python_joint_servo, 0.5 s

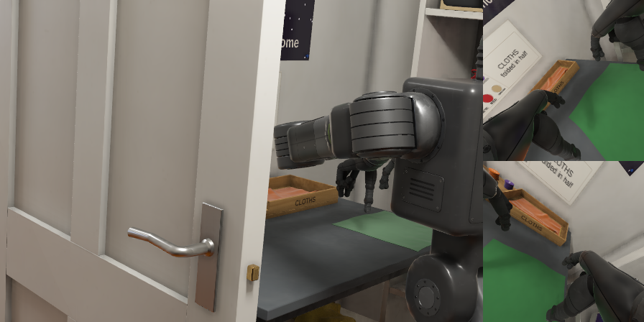R joints 32 36 -9 94 40 -75 2, 565 -340 82, 11 2 -99, 98 16 11, 90, tips 15 -6 124, 24 99 125, 6 99 125, -10 40 66, -22 39 60. L joints 75 -7 -86 75 30 -82 80, 519 -158 81, 11 -1 -99, -99 7 -11, 90, tips 15 6 125, 24 -99 126, 6 -99 125, -10 -40 66, -21 -39 60. Torso joints 300. Base. Camera -930 1049 537, 84 -50 -20, -50 -86 8
right.servo_j([0.562, 0.631, -0.160, 1.647, 0.694, -1.303, 0.029])
right.gripper.move(0.090)
right.move_thumb(0.015, -0.006, 0.124)
right.move_index(0.024, 0.099, 0.125)
right.move_middle(0.006, 0.099, 0.125)
right.move_ring(-0.010, 0.040, 0.066)
right.move_little(-0.022, 0.039, 0.060)
left.servo_j([1.304, -0.117, -1.501, 1.313, 0.516, -1.429, 1.391])
left.gripper.move(0.090)
left.move_thumb(0.015, 0.006, 0.125)
left.move_index(0.024, -0.099, 0.126)
left.move_middle(0.006, -0.099, 0.125)
left.move_ring(-0.010, -0.040, 0.066)
left.move_little(-0.021, -0.039, 0.060)
torso.move(0.300)
base.move(0.000, 0.000, 0.000)

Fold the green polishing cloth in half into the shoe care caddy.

right.servo_j([0.469, 0.705, -0.111, 1.675, 0.776, -1.329, -0.016])
right.gripper.move(0.089)
right.move_index(0.024, 0.098, 0.125)
right.move_little(-0.021, 0.039, 0.060)
left.servo_j([1.254, -0.235, -1.497, 1.241, 0.529, -1.506, 1.441])
left.move_little(-0.021, -0.040, 0.060)
